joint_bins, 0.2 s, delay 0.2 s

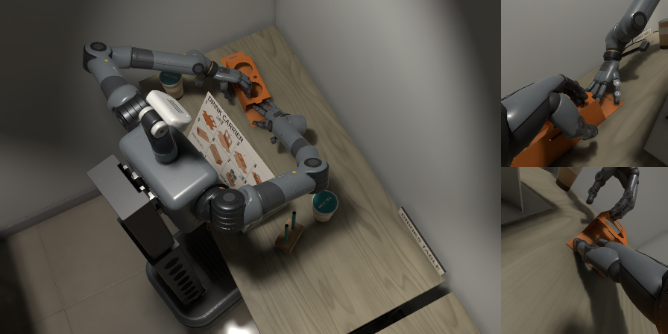R joints 73 27 -100 83 101 -17 -27, 515 107 -25, 0 12 -99, 12 99 12, 48, tips 72 87 86, 34 146 93, 6 157 97, -23 150 88. L joints 2 85 -28 121 108 -21 -21, 473 251 79, 2 -39 -92, -82 52 -24, 57, tips 17 -10 124, 27 -84 124, 6 -84 125, -16 -84 121. Torso joints 699. Base. Camera -148 -685 1792, 24 35 -90, 77 -64 -4

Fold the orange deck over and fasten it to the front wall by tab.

128 128 128 128 128 128 128 137 128 128 128 128 128 128 128 129 126 128 127 128 125 128 130 128 130 129 125 151 128 128 128 128 128 128 128 128 128 128 128 128 128 128 128 128
